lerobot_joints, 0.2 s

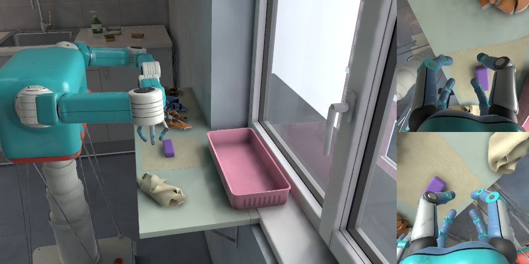R joints 90 40 -81 114 91 -82 -84, 373 -81 113, 0 -1 -100, -100 8 0, 42, tips 0 -28 123, 28 0 123, 0 28 123, -28 0 124. L joints 73 40 -64 113 -98 96 116, 388 107 101, -1 -1 -100, 86 52 -1, 60, tips 0 42 124, 33 0 124, 0 -32 123, -32 0 123. Torso joints 385. Base. Camera 335 -1285 768, 15 87 -47, 98 -18 -1
{"right_j1.pos": 90.0, "right_j2.pos": 40.0, "right_j3.pos": -80.5, "right_j4.pos": 113.6, "right_j5.pos": 90.8, "right_j6.pos": -82.0, "right_j7.pos": -84.2, "right_grip.pos": 33, "right_thumb_x.pos": 0.0, "right_thumb_y.pos": -27.6, "right_thumb_z.pos": 123.0, "right_index_x.pos": 27.8, "right_index_y.pos": 0.0, "right_index_z.pos": 123.3, "right_middle_x.pos": 0.0, "right_middle_y.pos": 27.8, "right_middle_z.pos": 123.2, "right_ring_x.pos": -27.8, "right_ring_y.pos": 0.0, "right_ring_z.pos": 123.5, "left_j1.pos": 73.3, "left_j2.pos": 40.0, "left_j3.pos": -64.1, "left_j4.pos": 112.9, "left_j5.pos": -98.2, "left_j6.pos": 95.5, "left_j7.pos": 116.3, "left_grip.pos": 48, "left_thumb_x.pos": 0.0, "left_thumb_y.pos": 42.1, "left_thumb_z.pos": 123.8, "left_index_x.pos": 32.7, "left_index_y.pos": 0.0, "left_index_z.pos": 123.7, "left_middle_x.pos": 0.0, "left_middle_y.pos": -31.7, "left_middle_z.pos": 123.3, "left_ring_x.pos": -32.1, "left_ring_y.pos": 0.0, "left_ring_z.pos": 123.5, "t1.pos": 385.1, "forward.pos": 0.0, "left.pos": 0.0, "turn_left.pos": 0.0}

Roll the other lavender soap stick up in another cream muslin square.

{"right_j1.pos": 89.3, "right_j2.pos": 40.4, "right_j3.pos": -80.9, "right_j4.pos": 115.2, "right_j5.pos": 89.9, "right_j6.pos": -81.6, "right_j7.pos": -84.5, "right_grip.pos": 34, "right_thumb_x.pos": 0.0, "right_thumb_y.pos": -28.4, "right_thumb_z.pos": 123.0, "right_index_x.pos": 28.4, "right_index_y.pos": 0.0, "right_index_z.pos": 123.3, "right_middle_x.pos": 0.0, "right_middle_y.pos": 28.3, "right_middle_z.pos": 123.1, "right_ring_x.pos": -27.7, "right_ring_y.pos": 0.0, "right_ring_z.pos": 123.6, "left_j1.pos": 73.2, "left_j2.pos": 39.3, "left_j3.pos": -64.8, "left_j4.pos": 114.2, "left_j5.pos": -98.6, "left_j6.pos": 95.4, "left_j7.pos": 113.7, "left_grip.pos": 37, "left_thumb_x.pos": 0.0, "left_thumb_y.pos": 30.1, "left_thumb_z.pos": 123.8, "left_index_x.pos": 27.7, "left_index_y.pos": 0.0, "left_index_z.pos": 123.7, "left_middle_x.pos": 0.0, "left_middle_y.pos": -27.7, "left_middle_z.pos": 123.3, "left_ring_x.pos": -28.0, "left_ring_y.pos": 0.0, "left_ring_z.pos": 123.5, "t1.pos": 385.1, "forward.pos": -0.1, "left.pos": 0.0, "turn_left.pos": 0.0}
